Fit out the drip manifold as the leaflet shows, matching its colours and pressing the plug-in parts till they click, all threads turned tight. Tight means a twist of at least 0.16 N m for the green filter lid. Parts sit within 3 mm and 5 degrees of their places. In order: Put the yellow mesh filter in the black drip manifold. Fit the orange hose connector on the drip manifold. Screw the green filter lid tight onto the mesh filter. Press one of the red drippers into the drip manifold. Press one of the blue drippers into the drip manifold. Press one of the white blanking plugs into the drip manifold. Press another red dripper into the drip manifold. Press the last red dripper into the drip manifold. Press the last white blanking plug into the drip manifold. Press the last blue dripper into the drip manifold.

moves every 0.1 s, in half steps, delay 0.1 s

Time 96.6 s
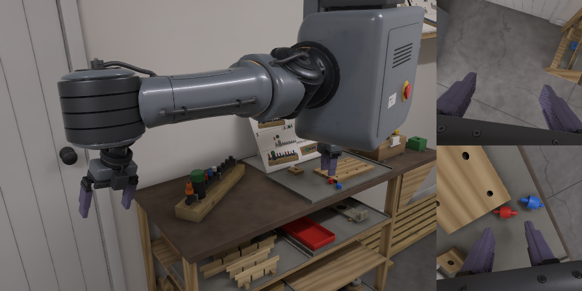C520 R601655579500600500520500402045e656536579 L425605441467594508574521564094e459524365

hold
hold
hold
R499510498
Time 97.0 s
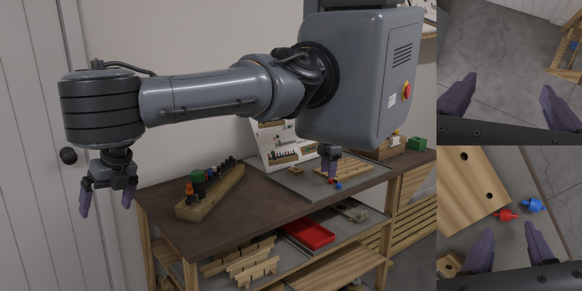C520 R600656579500600501520501402045e656536579 L425605441467594508574521564094e459524365

R501522497500502500500
R501534497
R500540500
R500536500498500501500
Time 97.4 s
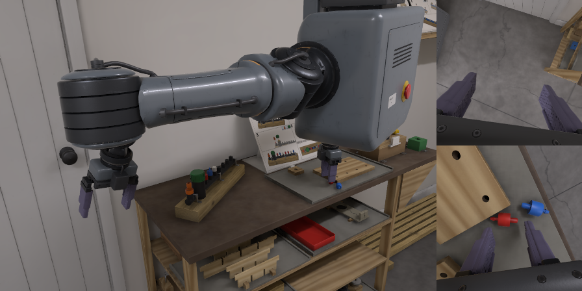C520 R601663578500600500519500402045e653539581 L425605441467594508574521564094e459524365

R500526500
R500514500
hold
hold
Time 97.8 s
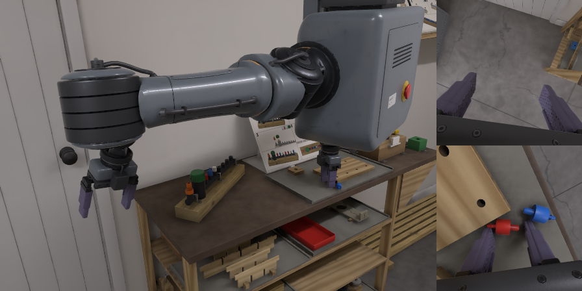C520 R601667578500600500519500402045e651541582 L425605441467594508574521564094e459524365

R500500500500500500477
hold
hold
hold
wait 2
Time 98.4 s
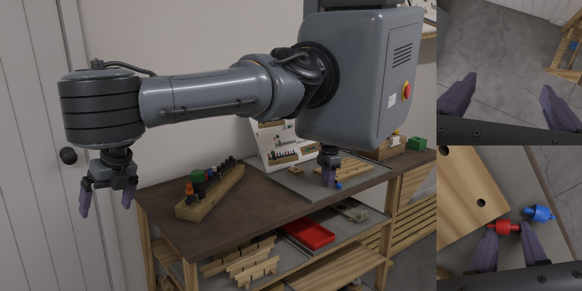C520 R600667578500600500519500402031e651541582 L425605441467594508574521564094e459524365

hold
hold
R500492500500500500492
R497482499
R485478493
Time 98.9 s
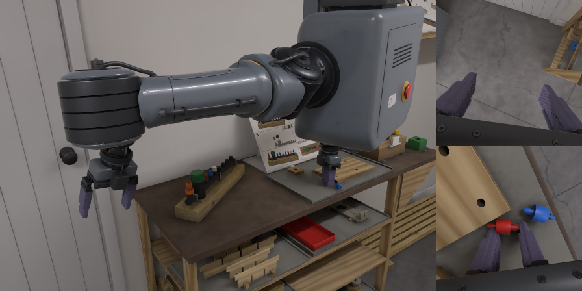C520 R600665578500600500519500402030e652540581 L425605441467594508574521564094e459524365

R468482484
R465500481e471512515
R473516485
R483518494
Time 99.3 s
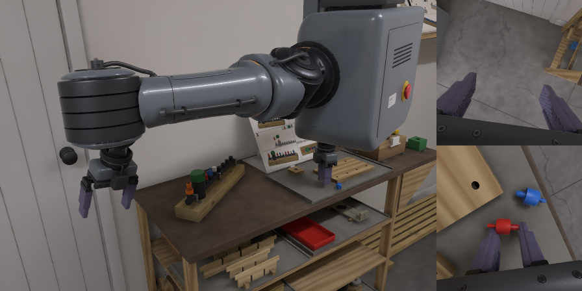C520 R594664575499600500519500402030e647542584 L425605441467594508574521564094e459524365

R497518497
hold
R500504500
hold
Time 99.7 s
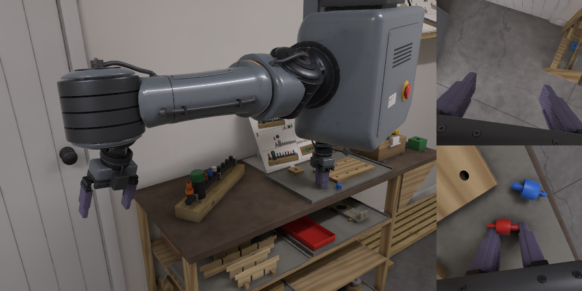C520 R593667575500600500519500402030e646544584 L425605441467594508574521564094e459524365

hold
R500500500500500500516
hold
hold
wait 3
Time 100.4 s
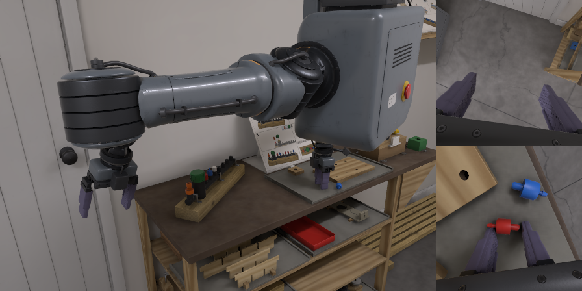C520 R593667575500600500519500402046e646544584 L425605441467594508574521564094e459524365

hold
hold
R500490500
R500478500500500500489
R501472502498492501500
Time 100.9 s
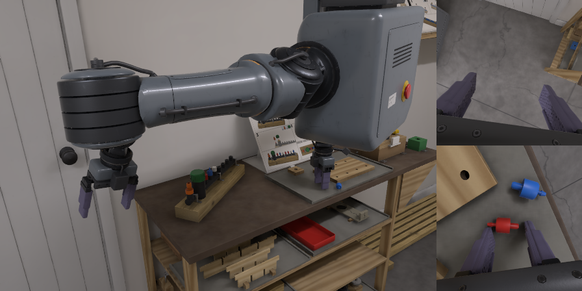C520 R593664575500600499520500402046e647543584 L425605441467594508574521564094e459524365

R499470503496482500500
R499474509490462502500
R500480517484440504500
R502482523479422508500
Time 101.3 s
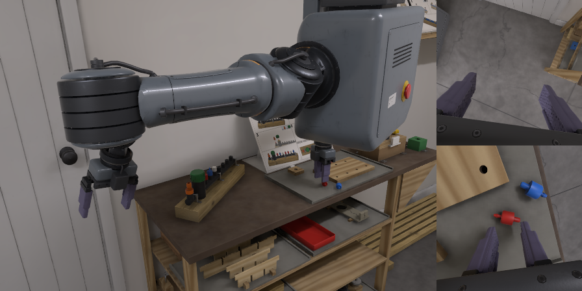C520 R593659577499600492546493412035e649540583 L425605441467594508574521564094e459524365

R503482525477412513500
R509476518477410519500
R514474508478412521500
R516482492481422522500
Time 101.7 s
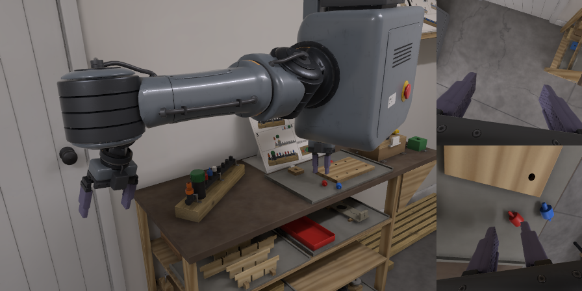C520 R595654580498597474592491461035e650538583 L425605441467594508574521564094e459524365

R510492481484436521500
R509508484492462512500
R504518492496484506500
R501514497499494503500
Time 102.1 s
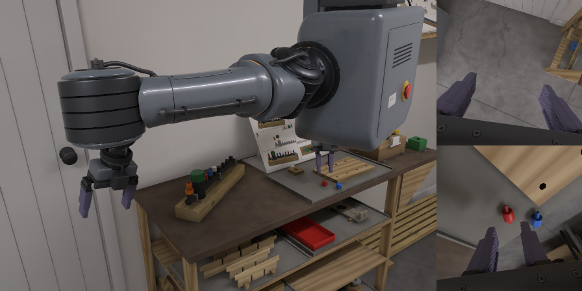C520 R597655577497594466600500492035e650539583 L425605441467594508574521564094e459524365

R500504500500498500500
hold
hold
R500510500
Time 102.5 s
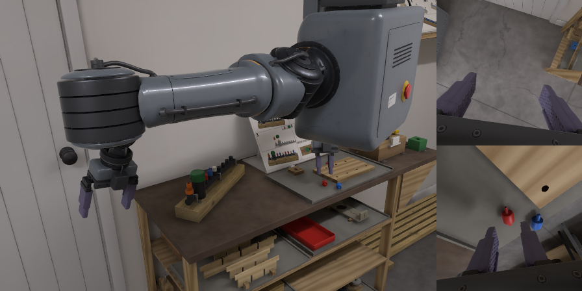C520 R597655577498594466600500493035e649539583 L425605441467594508574521564094e459524365

R501522502
R501534502
R500540500e478512510
R500536500
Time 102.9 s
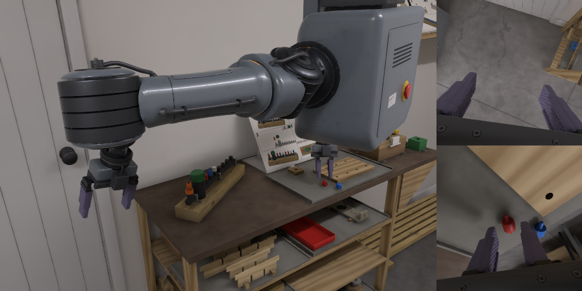C520 R597663577498594465600500493035e646542585 L425605441467594508574521564094e458524366

R499526503
R502514499
hold
hold
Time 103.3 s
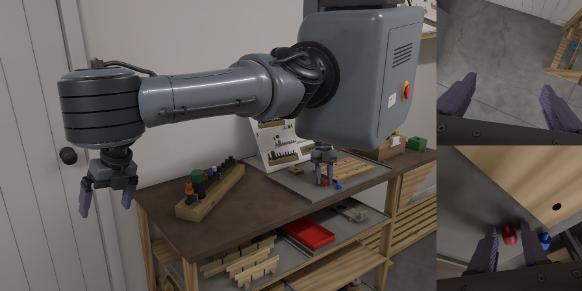C520 R597665577498594466600500493035e644543585 L425605441467594508574521564094e459524365

R500500500500500500475
hold
hold
hold
hold
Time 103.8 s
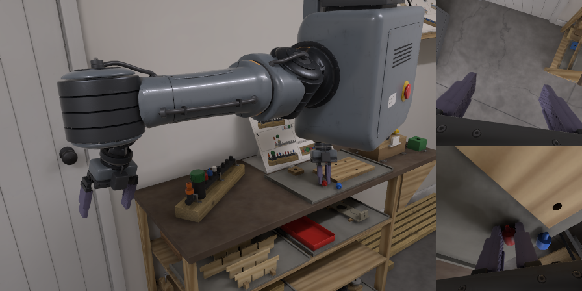C520 R597665577498594466600500493020e644543586 L425605441467594508574521564094e459524365

hold
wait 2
R500488500
R498474501
R493462505501500502500
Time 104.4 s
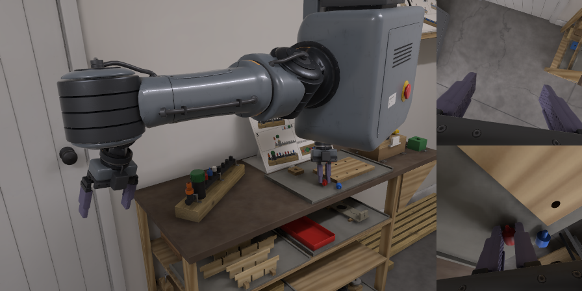C520 R596662577498594466600500493019e645542585 L425605441467594508574521564094e459524365

R483456511504498505500
R452456525510490515500
R420460538519484527500
R400468546528478534500
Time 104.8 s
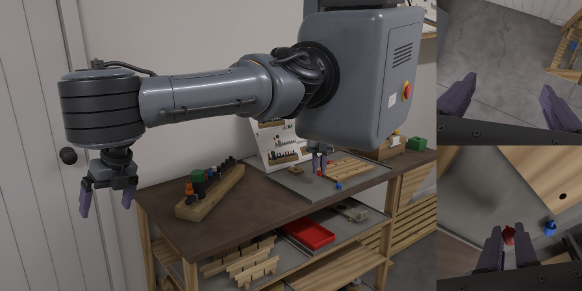C520 R584653584486596476599515503019e648539584 L425605441467594508574521564094e459524365

R391474550534476540500
R385476547536474540500
R385476546540474538500
R383476542544476537500
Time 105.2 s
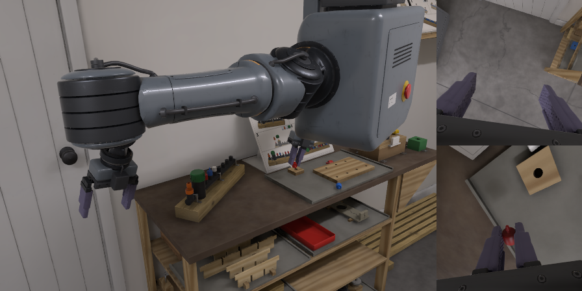C520 R559647594461592498588537530019e646539585 L425605441467594508574521564094e459524365

R384476537547478534500e471512513
R382476532548478531500e463516516
R380472528549478529500e455522517
R385472518552482525500e446530516
